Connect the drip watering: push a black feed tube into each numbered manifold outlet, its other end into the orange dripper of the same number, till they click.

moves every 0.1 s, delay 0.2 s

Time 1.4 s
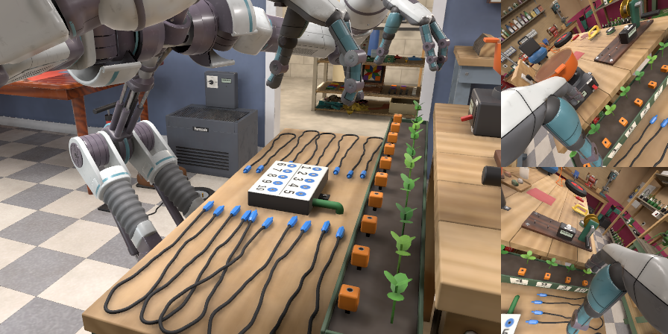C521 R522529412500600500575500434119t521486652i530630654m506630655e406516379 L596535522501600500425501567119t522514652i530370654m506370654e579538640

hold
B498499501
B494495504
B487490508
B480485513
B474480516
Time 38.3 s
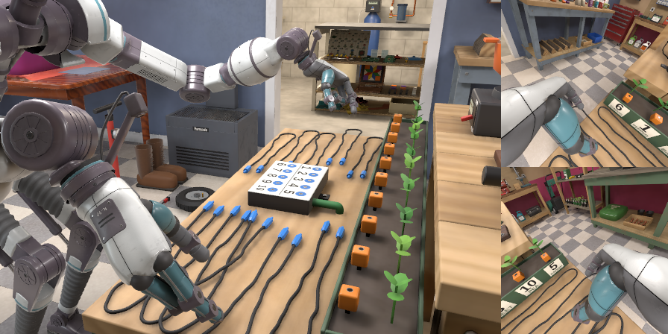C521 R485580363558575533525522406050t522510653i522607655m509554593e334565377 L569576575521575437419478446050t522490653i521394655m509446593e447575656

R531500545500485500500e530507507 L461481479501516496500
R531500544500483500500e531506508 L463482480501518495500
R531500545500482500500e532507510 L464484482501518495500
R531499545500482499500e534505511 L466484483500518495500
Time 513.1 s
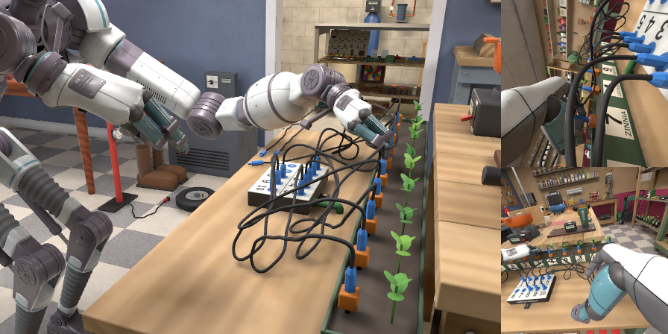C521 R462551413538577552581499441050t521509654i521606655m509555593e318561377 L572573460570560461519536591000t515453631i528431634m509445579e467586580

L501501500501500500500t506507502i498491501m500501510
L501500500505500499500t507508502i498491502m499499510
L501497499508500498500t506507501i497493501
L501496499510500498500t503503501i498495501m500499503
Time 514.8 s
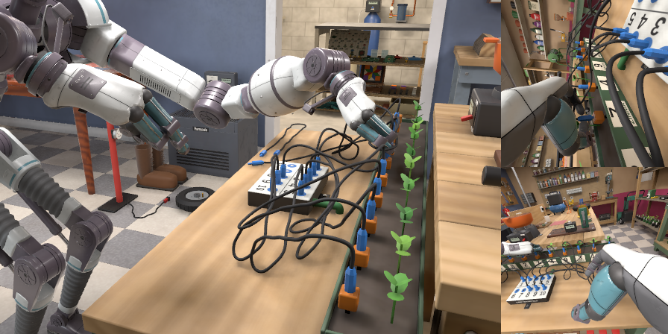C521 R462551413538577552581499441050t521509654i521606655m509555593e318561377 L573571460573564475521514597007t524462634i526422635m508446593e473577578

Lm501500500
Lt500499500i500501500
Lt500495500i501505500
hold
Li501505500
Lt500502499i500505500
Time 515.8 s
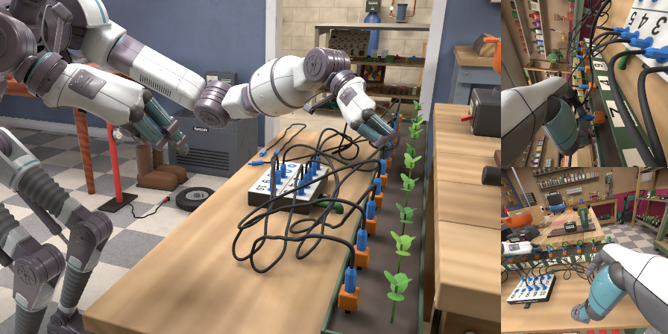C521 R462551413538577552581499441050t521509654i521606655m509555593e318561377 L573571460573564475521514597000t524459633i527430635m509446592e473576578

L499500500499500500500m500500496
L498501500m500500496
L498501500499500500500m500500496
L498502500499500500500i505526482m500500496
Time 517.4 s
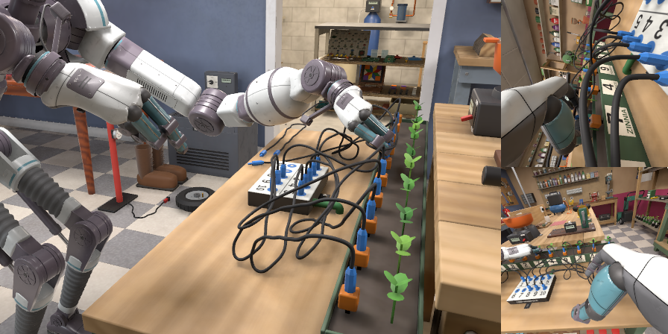C521 R462551413539576552581499441050t521509654i521606655m509555593e318561377 L572573459571561465520530593000t516453631i528431634m509445578e469583579

hold
hold
L503516502500500501500
L504516503499500501500
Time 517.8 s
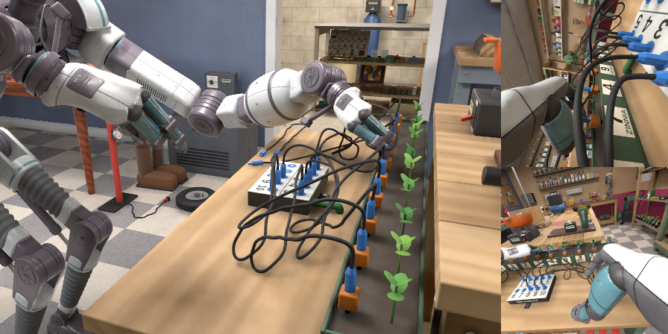C521 R462551413539576552581499441050t521509654i521606655m509555593e318561377 L572573459571561464520531593000t515453631i528431634m509445578e468584580

L504517503499500501500
L504517503499500500500
hold
hold
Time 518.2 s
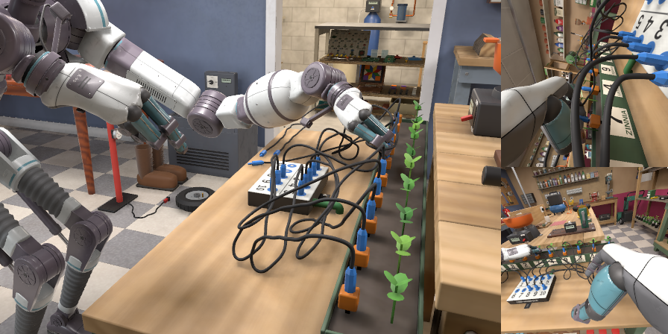C521 R462551413539576552581499441050t521509654i521606655m509555593e318561377 L572573459570560462520534592000t515453630i528431634m509445578e468585580

L504517502
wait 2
L503514502
L502510501
L502507500
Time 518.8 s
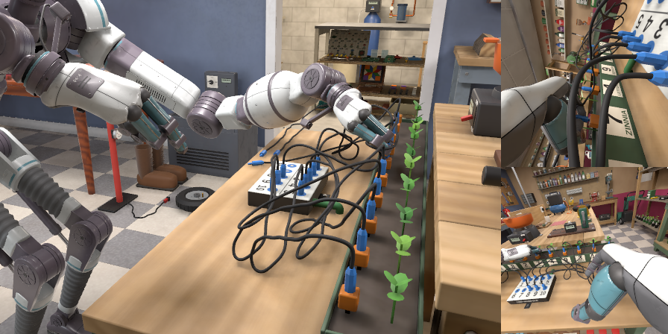C521 R462551413539576552581499441050t521509654i521606655m509555593e318561377 L572573460571560462520534592000t515453630i528431634m509445578e468585580

L501504500
L501503500
hold
hold
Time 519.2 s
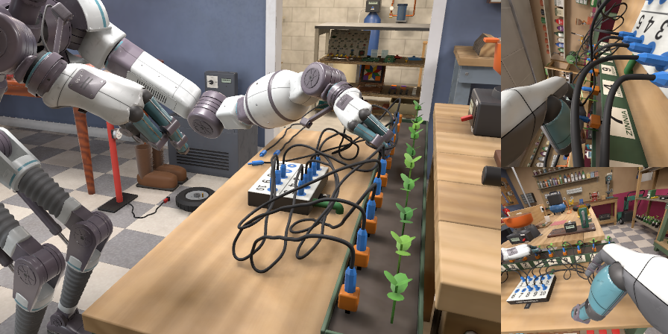C521 R462551413538577552581499441050t521509654i521606655m509555593e318561377 L572573459570560462520534592000t515453631i528431634m509445578e468585580

L501503501t512477487i504523485m500500501
L501502501t510488494i502511493m500501506
Lt507502500i499497500m500502510
L501501500501500500500t506508502i498491502m500500508
L500501500504500500500t507508502i497491502m499499510
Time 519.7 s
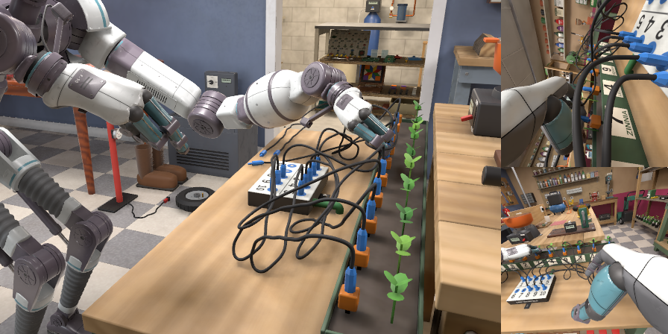C521 R462551413538577552581499441050t521509654i521606655m509555593e318561377 L572573459570560462520534592000t516454631i529431634m509446582e468585580

L500498499507500499500t507507502i498493501
L501497499509500498500t503502501i498495501m500500504
L501497498509500498500i498497500m500500502
L501497499509500498500i499498500m500500501
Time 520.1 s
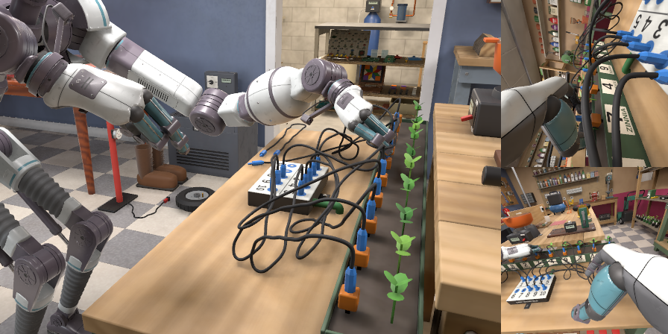C521 R462551413538577552581499441050t521509654i521606655m509555593e318561377 L572573460571562467521527594009t525463634i526421635m508446593e469583580

L500497499509500498500t499499500i499499500
hold
L500500499i499500500
hold
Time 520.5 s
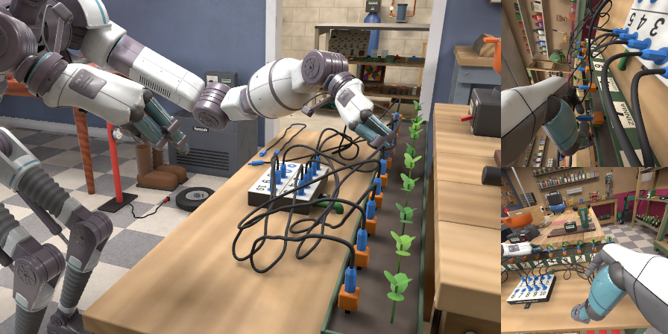C521 R462551413538577552581499441050t521509654i521606655m509555593e318561377 L573571460573563474521515597008t525462634i526420635m508446594e472578579

Li499500500m500499500
Lm500499499
L502500498501500500500i499500500
L503500497
hold
Li499500501m500500501
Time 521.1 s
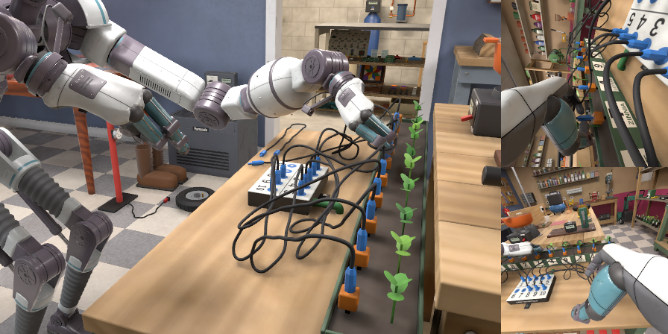C521 R462551413538577552581499441050t521509654i521606655m509555593e318561377 L573571460573563475521514597008t524461634i526422635m508445593e473577578

hold
L501499499
Lt500499500i500502500m500500501
Lt500495500i501505500
Li501505500
Lt500496499i501505500
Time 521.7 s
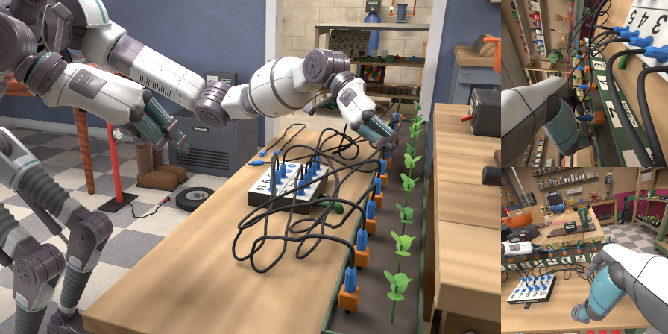C521 R462551413538577552581499441050t521509654i521606655m509555593e318561377 L574571459573564475521514597006t524461634i526423636m508446592e473577577

Lt500500499i500501500
Lt501489494i502511494m500500498
Lt503478488i504520487m500501496
Lt505470482i506526481
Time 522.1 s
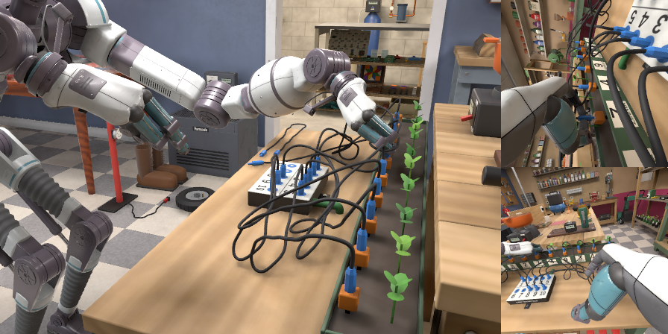C521 R462551413538577552581499441050t521509654i521606655m509555593e318561377 L574571459573563475521514597001t524459634i527428636m508446593e473576577

L499500500m500500496
Li506525483m500500496
L498501501t505472483m500500496
L498501501499500501500m500500496
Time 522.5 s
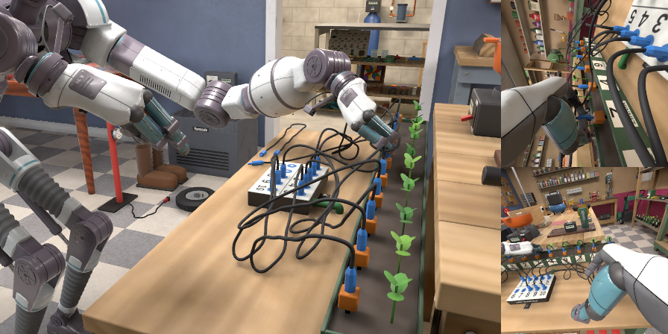C521 R462551413538577552581499441050t521509654i521606655m509555593e318561377 L574571459573563475521514597000t524456632i527431634m509446589e473576577

L498502502
L498504502498499501500t505471483i506526482m500500496
L499506501496499501500
L499508501496500501500m500500497
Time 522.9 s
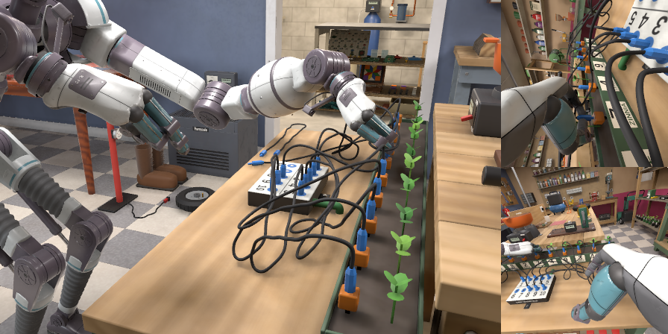C521 R462551413538577552581499441050t521509654i521606655m509555593e318561377 L573571459573564474521515597000t523456632i527430634m509446584e473577578

L500510502496500501500m500499498
L501510502496500501500
L501510501496500501500
L501511501497500501500
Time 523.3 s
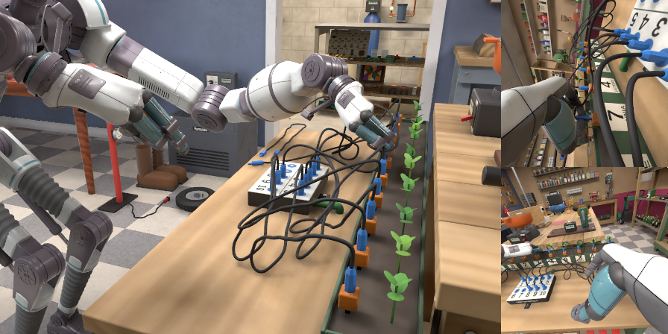C521 R462551413538577552581499441050t521509654i521606655m509555593e318561377 L573572459572563471520521596000t519455632i527431634m509445580e471580579

L501513502497500501500
L502514502496500501500
L502515502496500501500
hold
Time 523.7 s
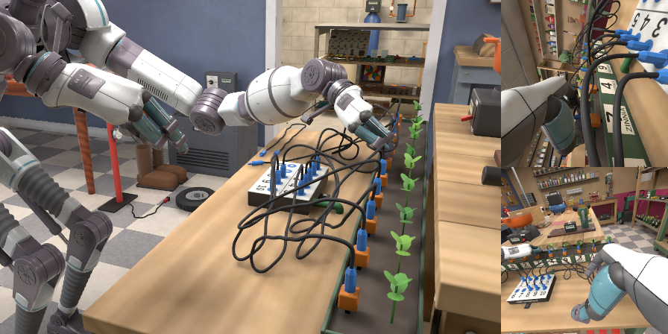C521 R462551413538576552581499441050t521509654i521606655m509555593e318561377 L572573459571562467520527594000t516453630i528431634m509445579e469583579

hold
hold
L503514502498500501500
L504514502496500502500
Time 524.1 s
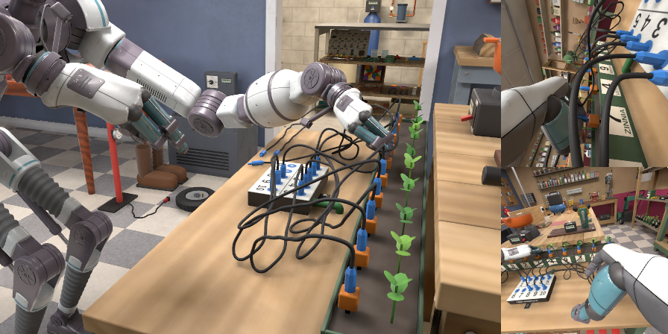C521 R462551413538576552581499441050t521509654i521606655m509555593e318561377 L572574459571561464520531593000t515453630i528431634m509444579e468584580

L504515503496500501500
L503516503497500501500
L503517502498500501500
L503518501
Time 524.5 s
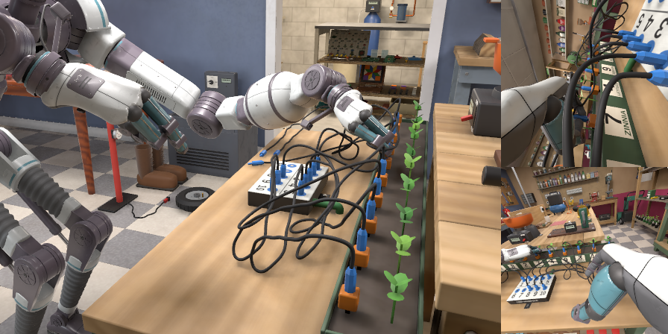C521 R462551413539576552581499441050t521509654i521606655m509555593e318561377 L572574459570560461520536591000t515452630i528431634m509444580e467586580

hold
hold
L504518501499500501500
L504519501498500501500
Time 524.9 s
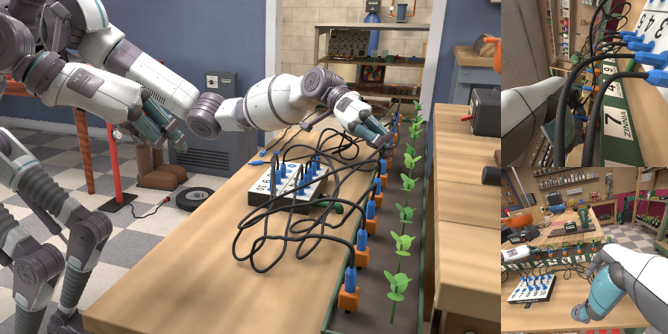C521 R462551413539576552581499441050t521509654i521606655m509555593e318561377 L572574460570559459520539590000t515452630i528431634m509444580e467587580

L504518501497500501500
L503517502
L503518501499500500500
L503519501t514476487m500500499
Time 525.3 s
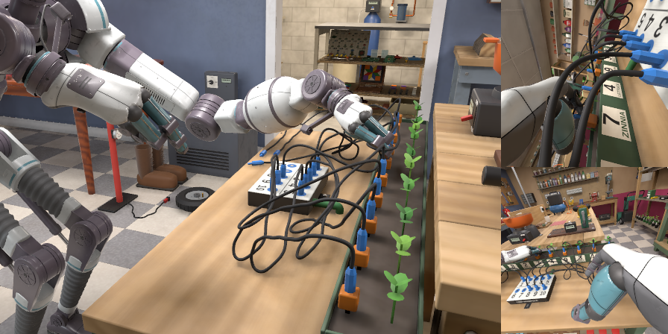C521 R462551413539576552581499441050t521509654i521606655m509555593e318561377 L572575459569558457519542589000t515452629i528431634m509444580e466588580

hold
L503519501
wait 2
L502510500t513479489i505524485m500501500
L501501499t510491496i502511493m500502505
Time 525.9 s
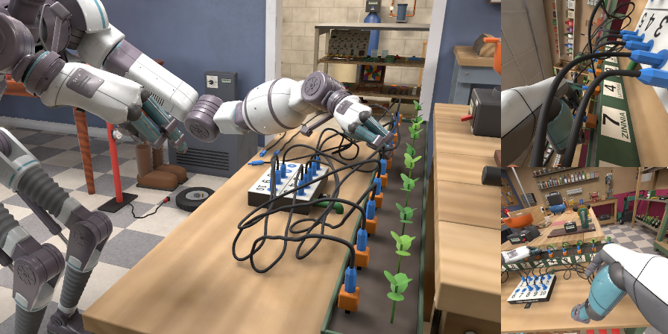C521 R461551413539576552581499441050t521509654i521606655m509555593e318561377 L572575459569557457519543588000t514452629i528430634m508444579e465588580

L501499499t506505502i499496500m500502509
L501499500t505509503i498490501m500498509
L499497501t507510503i499489501m500500505
L497495502t508509503i499491501m500499505e498502499
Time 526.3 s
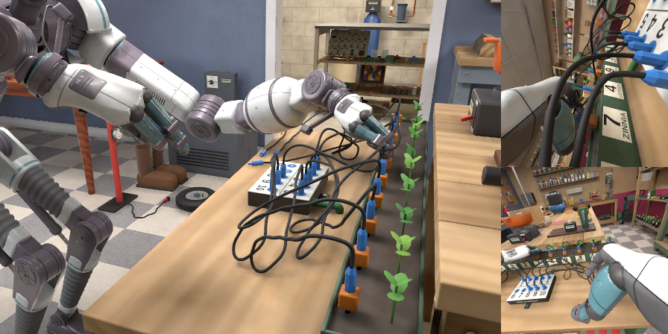C521 R462551413538577552581499441050t521509654i521606655m509555593e318561377 L573575459569558457519543588000t516455630i527430634m509446584e466588580

L494494504t504503501i499494500m500500508
L491491505
L487484509t499498499m500500502
L484478512t499499500i500500501m500500498
